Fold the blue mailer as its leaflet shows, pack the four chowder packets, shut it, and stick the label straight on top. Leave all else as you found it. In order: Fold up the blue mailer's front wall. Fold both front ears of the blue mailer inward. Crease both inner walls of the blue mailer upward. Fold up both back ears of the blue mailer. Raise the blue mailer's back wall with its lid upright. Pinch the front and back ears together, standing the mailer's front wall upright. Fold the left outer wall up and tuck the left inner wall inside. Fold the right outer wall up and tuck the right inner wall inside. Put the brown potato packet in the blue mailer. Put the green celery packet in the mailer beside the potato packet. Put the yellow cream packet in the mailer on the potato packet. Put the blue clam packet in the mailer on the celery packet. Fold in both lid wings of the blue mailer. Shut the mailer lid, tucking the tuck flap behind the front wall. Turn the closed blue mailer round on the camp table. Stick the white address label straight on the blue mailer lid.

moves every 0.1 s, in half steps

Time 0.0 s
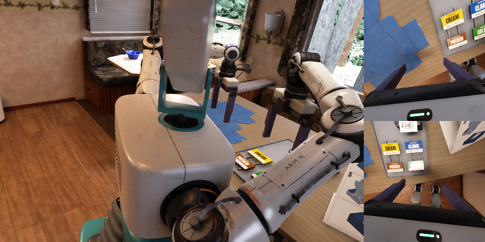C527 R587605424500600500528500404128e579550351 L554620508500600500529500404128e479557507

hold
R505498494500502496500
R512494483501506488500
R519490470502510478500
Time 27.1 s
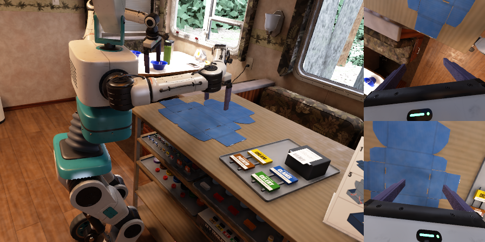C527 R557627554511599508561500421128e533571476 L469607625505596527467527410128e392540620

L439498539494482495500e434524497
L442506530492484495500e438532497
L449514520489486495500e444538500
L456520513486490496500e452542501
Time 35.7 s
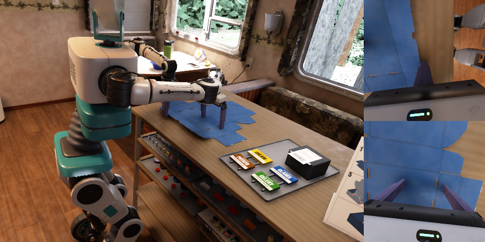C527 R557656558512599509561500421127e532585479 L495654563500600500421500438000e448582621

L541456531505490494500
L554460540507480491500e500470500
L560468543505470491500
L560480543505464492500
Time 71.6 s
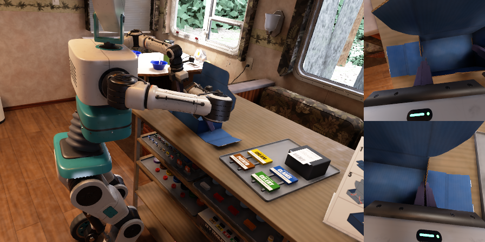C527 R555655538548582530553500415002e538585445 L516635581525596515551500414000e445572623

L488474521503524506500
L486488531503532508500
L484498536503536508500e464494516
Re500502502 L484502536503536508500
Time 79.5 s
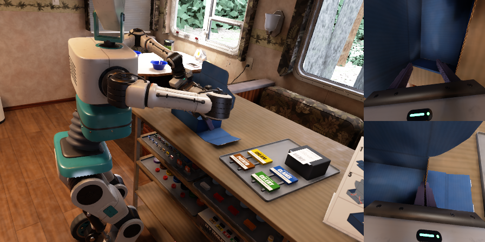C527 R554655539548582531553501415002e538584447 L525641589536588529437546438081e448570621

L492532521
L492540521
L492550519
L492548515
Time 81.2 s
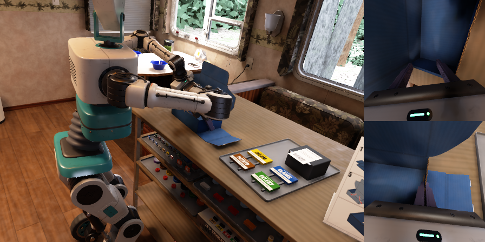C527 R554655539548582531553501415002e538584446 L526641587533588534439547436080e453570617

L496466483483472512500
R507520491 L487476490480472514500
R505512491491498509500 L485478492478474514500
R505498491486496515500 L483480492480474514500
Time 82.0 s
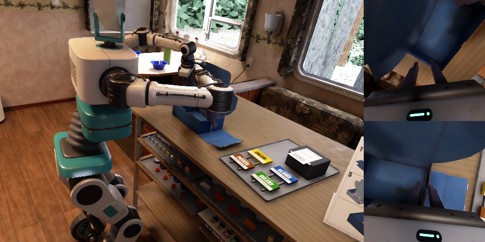C527 R554647537530593520561498421025e538577449 L521632583508598518470520407040e455567615

R496450496477484526500 L494502499493466493500e487498509
R494448495479486526500e496470540 L494502499493466491500
R495450493479486526500e493470543 L494500503493466493500
R497456490479484524474 L494502503493466493500
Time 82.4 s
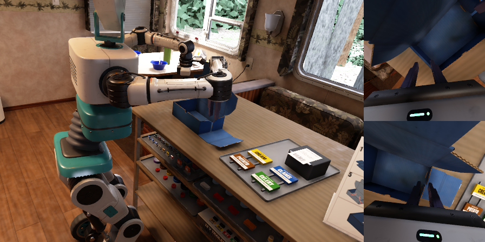C527 R553635536509599507570499429025e537570457 L519631583510598514497515401040e452567617

R500472484486478517500 L494506501493466493500
R504482478497470506500 L494504501493466493500
R507494471502466498500 L494502501493466493500
R510500465504464496500 L494502501493466493500
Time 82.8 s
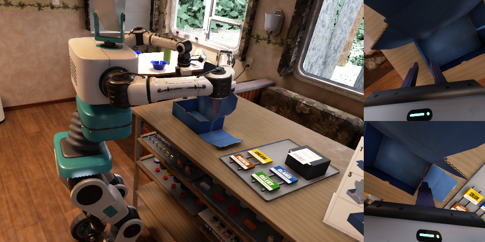C527 R554631531501600502584500445000e537569456 L518632584511599512523509403040e449568620

R512502465504464496500 L494504503493466493500
R512502465504466496500 L496506502493468493500
R510504465504466496500 L496510504493472493500
R510504465504464498500 L496518504494476495500
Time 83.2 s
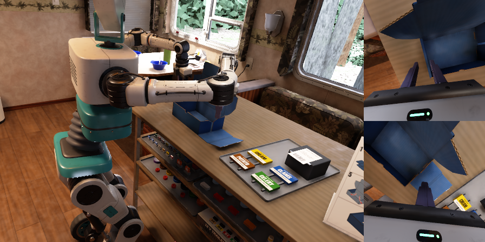C527 R556631523503600507595499470000e538571446 L517633584514599509547501412040e446570622

R510504465504464498500e497502457 L502536504496486498500
R510504465504464496500 L507552507e502520500
R512506467504464496500 L507554507
R512508469504464496500 L508540503500500500467
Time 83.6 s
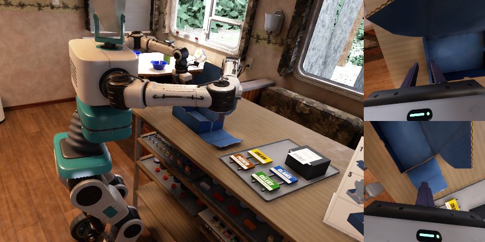C527 R558632516502599511600498497000e537572436 L518643585515599508552500415040e446574622

R514512469504464498500 L504524500
R516518466504464498500
R525532457508466499500
R534546447512466501500
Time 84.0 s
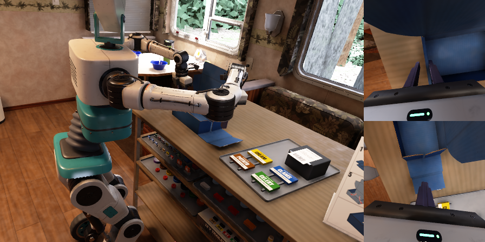C527 R562636508500599516597496524000e535576427 L518646585515599508552499415020e446576622

R540556448512468501500e487526454
R539558458510470501500
R530548469508476501500
R519534478506484501500 L502500500500502500497
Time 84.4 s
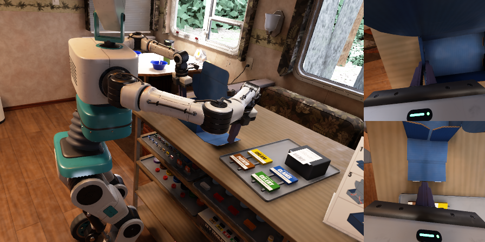C527 R570648498494597523589495544000e533582420 L518646585515599508552500415009e446575622

R509514489502492498500 L500500500500502500504
L500500500
R500500500500500500500
hold
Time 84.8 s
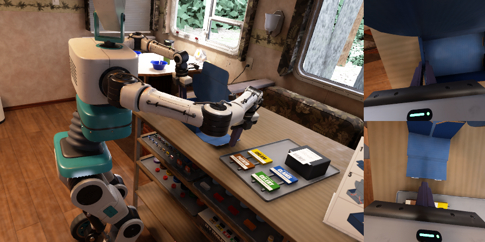C527 R571650497494597524588494548000e533583419 L518646586515599508552500414009e446575622

hold
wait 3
L498498500
hold
hold
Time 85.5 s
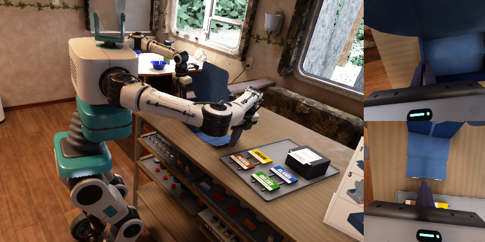C527 R571650497493597524588494547000e533583419 L518646586514599509552500414009e446575622

L500498500
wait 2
R494518497
R490536497
R485530506
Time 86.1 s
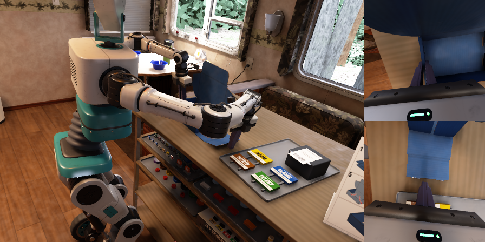C527 R570654497493597524588494548000e532585418 L518646586514599509552500414009e446575622

R484512520502500500500
R486494521508500503500
R492484513513500508500
R492474513521500514500
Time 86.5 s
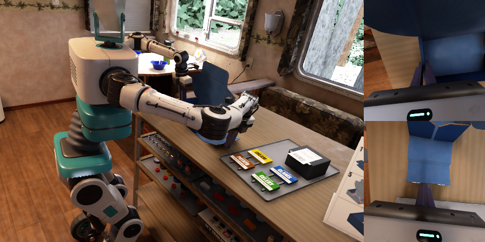C527 R568654500491595529588494547000e532586418 L518646586514599509552500414009e446575622

R488466517526500517500
R485462523530500518500
R483464528530500518500e493506487
R475474539526500515500e498506496
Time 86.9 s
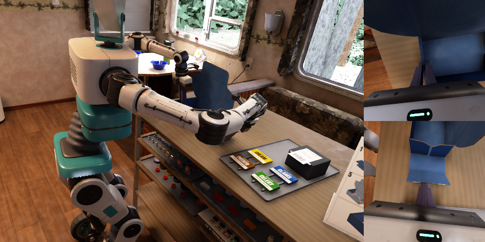C527 R565646505479585548589496546000e530587415 L518646586514599509552500414009e446575622

R470482551519500510500e502506504
R463484558500502498500
R461480560485506486500
R464472554478508479500
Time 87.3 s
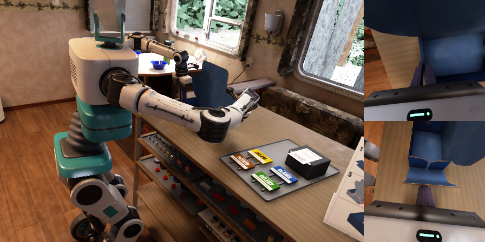C527 R557642517481584551590494544000e532586418 L518646586515599508552499414009e446575622

R469466545474508477530
R475462539475508475500
R480460536477510475540
R486456537479510475540
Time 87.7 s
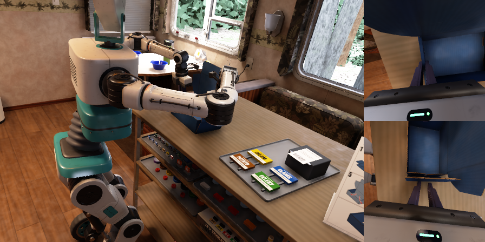C527 R551634526500594534590485540033e536577429 L518646586514599509551500414009e446575622

R493452542479510473540
R495446548479510473528
R494448554483510472500e495440594
R487478559487510470500
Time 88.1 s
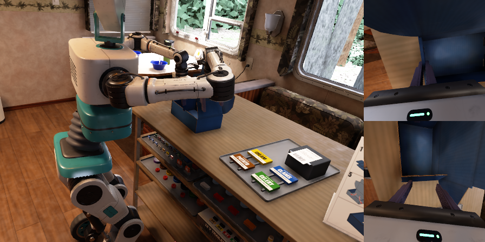C527 R550623536522596519589472537080e537565449 L518646586515599508552500414009e446575622

R484518555493510471500
R484552536501508476500
R487570513506508483500
R494564495505506489500 L500498496500500500500
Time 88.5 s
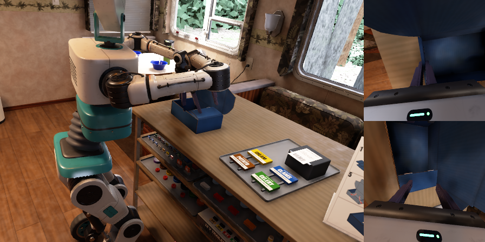C527 R547631544541590515585457531080e536565461 L518646586514599509552500415009e446575622

R501546488503504492500
R501526490
L500500500
hold
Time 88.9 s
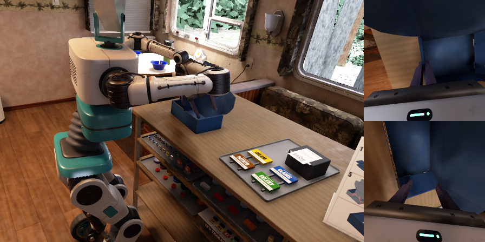C527 R547637543545588515583453529080e537568461 L518646585514599509552500415009e446575622

hold
hold
R510512501
R518520504
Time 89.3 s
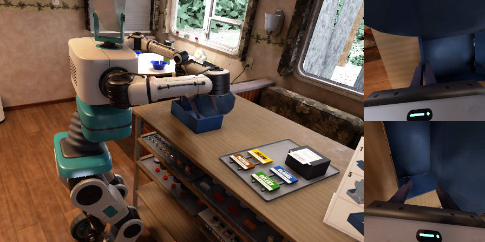C527 R548639543544588515584453529080e537568461 L518646585514599509552500415009e446575622

R521520506
R520516504
R519510492e501498488
R519502478500498498500
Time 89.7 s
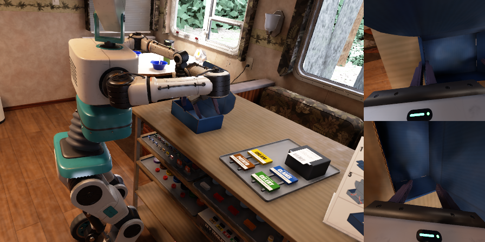C527 R551641543544588516583453529080e537570461 L518646585515599509552500415009e446575622

R519498470
R520498468500500500500
R519496470
R522498466
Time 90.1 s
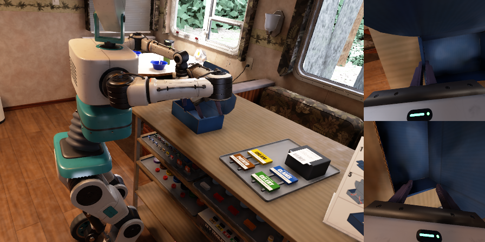C527 R553640539543588519584453528081e538570454 L519646584515599508552499415009e447575622

hold
R517506476
R516520480
R514532479
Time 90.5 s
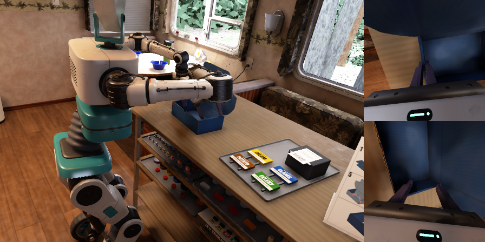C527 R554641539543588520584453527080e538570452 L519646584515599508552499415009e447575622

R514540479 L494500515502500500500
R514546479 L494500515
R512546483
R510546487
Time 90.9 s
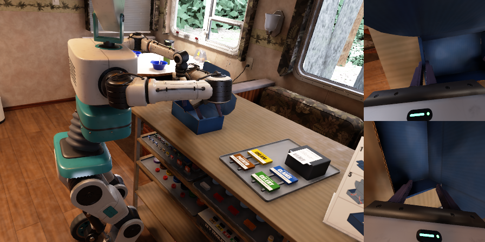C527 R554642539547586520582449527081e538572453 L519646583515599508552499415009e447575622

R505546492
R502544496
R498544498
R496544500
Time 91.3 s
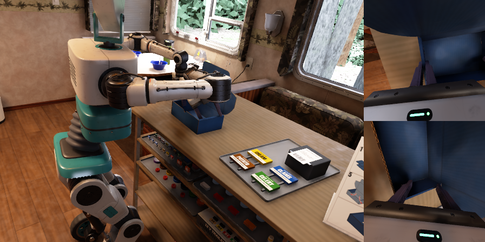C527 R554643540549585519581447526082e538572456 L518646585515598509553499415009e447576622

hold
hold
hold
R496530498
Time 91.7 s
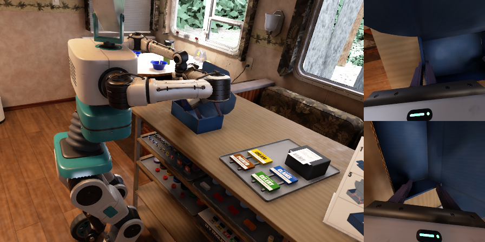C527 R553643541550584519580446526082e538572457 L518646585515598509553500415009e447576622

R496518500490496515500
R498506502
R498498500493494511500e500488500
R505496491
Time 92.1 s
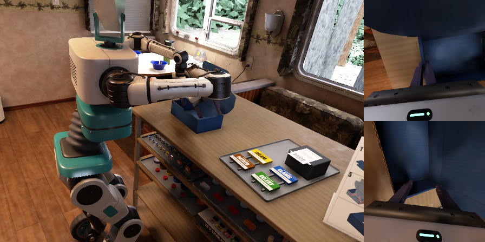C527 R553642542546587517582451530080e537570458 L518646586515599509552500415009e446575622

R513494477
R519494470
R522494468
R519498474
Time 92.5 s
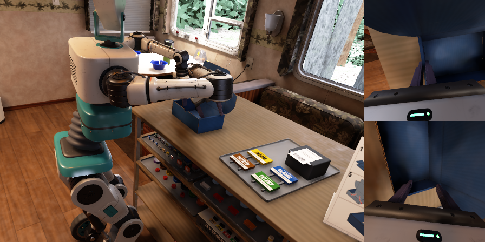C527 R554640539543588520583453530081e538570453 L519645584516599507552498415009e447575622

R517504478
R516518480
R516532482
R516540480
